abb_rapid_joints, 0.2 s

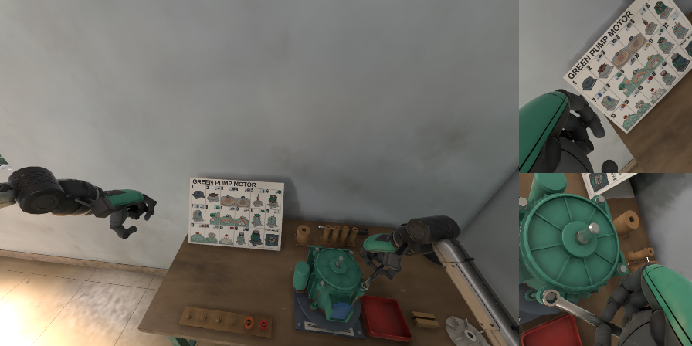R joints 8 31 -5 110 36 -92 -22, 415 -285 236, -19 -27 -94, 78 55 -31, 0, tips 18 34 107, 19 54 108, 6 45 63, -10 43 56, -22 42 51. L joints 33 105 -45 128 78 -38 25, 388 350 371, 0 0 -100, -98 21 0, 15, tips 17 -26 106, 18 -68 108, 6 -44 74, -10 -40 66, -21 -39 59. Torso joints 436. Base. Camera 90 10 755, 83 9 -55, 11 -99 0
T_ROB_R: MoveAbsJ [7.5,31.0,-4.9,110.0,35.6,-92.0,-22.5], vmax, fine, tool0;
T_ROB_R: g_MoveTo 0.4;
T_ROB_R: Set_thumb [18.1,34.4,106.5];
T_ROB_R: Set_index [18.7,54.2,108.1];
T_ROB_R: Set_middle [6.4,45.4,62.9];
T_ROB_R: Set_ring [-10.2,42.6,56.3];
T_ROB_R: Set_little [-22.1,42.0,51.3];
T_ROB_L: MoveAbsJ [32.8,105.4,-45.5,128.2,77.8,-37.6,24.9], vmax, fine, tool0;
T_ROB_L: g_MoveTo 14.7;
T_ROB_L: Set_thumb [17.3,-26.0,106.3];
T_ROB_L: Set_index [17.6,-67.9,108.0];
T_ROB_L: Set_middle [6.4,-43.5,73.9];
T_ROB_L: Set_ring [-9.7,-40.4,66.3];
T_ROB_L: Set_little [-20.9,-39.5,59.3];
Set_torso [435.6];
Set_base [0.0,0.0,0.0];

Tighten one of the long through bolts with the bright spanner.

T_ROB_R: MoveAbsJ [9.7,32.2,-7.3,108.3,39.4,-91.1,-30.7], vmax, fine, tool0;
T_ROB_R: g_MoveTo 0.0;
T_ROB_R: Set_thumb [18.6,40.0,102.8];
T_ROB_R: Set_index [19.8,49.6,105.6];
T_ROB_R: Set_middle [6.3,45.4,62.9];
T_ROB_R: Set_ring [-10.3,42.8,56.2];
T_ROB_R: Set_little [-21.7,42.0,51.2];
T_ROB_L: g_MoveTo 14.8;
T_ROB_L: Set_thumb [17.3,-25.6,107.1];
T_ROB_L: Set_middle [6.1,-43.5,73.8];
T_ROB_L: Set_ring [-9.7,-40.3,65.9];
T_ROB_L: Set_little [-20.6,-39.5,59.5];
Set_base [-0.1,0.2,0.0];
